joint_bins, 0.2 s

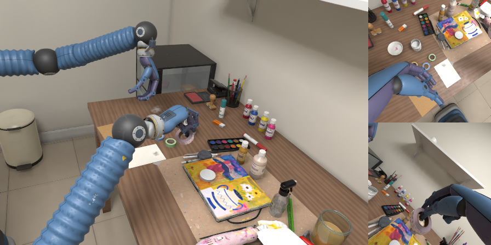R joints 59 44 -26 103 38 -48 20, 924 -331 974, 66 17 -73, 70 20 69, 6, tips 15 32 144, 24 53 143, 6 53 142, -9 36 58. L joints 92 13 -54 63 84 -104 60, 853 -37 967, -65 -39 -65, -72 6 69, 37, tips 15 -11 144, 23 -63 142, 6 -63 142, -10 -64 137. Torso joints 208. Camera 561 -952 1453, 41 74 -53, 90 -43 10

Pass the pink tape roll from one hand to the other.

113 133 135 146 125 153 125 0 128 128 128 128 128 128 128 128 128 128 128 128 131 122 121 112 154 131 134 56 128 122 128 128 128 128 128 128 128 128 128 128 128
